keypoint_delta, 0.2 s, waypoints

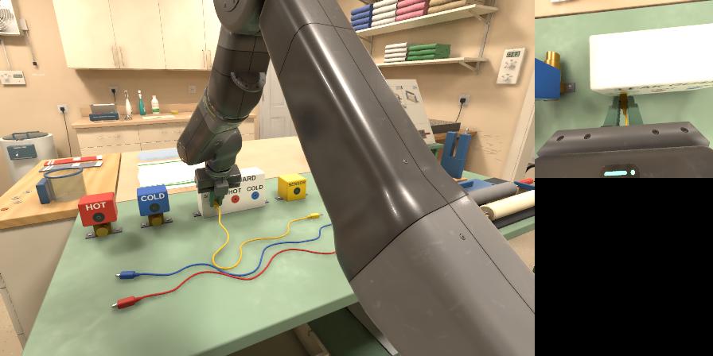R -149 322 722, -20 88 44, 91 0 42, 13. Camera 1260, 0 33 94, 100 0 0

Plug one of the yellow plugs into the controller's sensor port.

R501500499482499494517498510
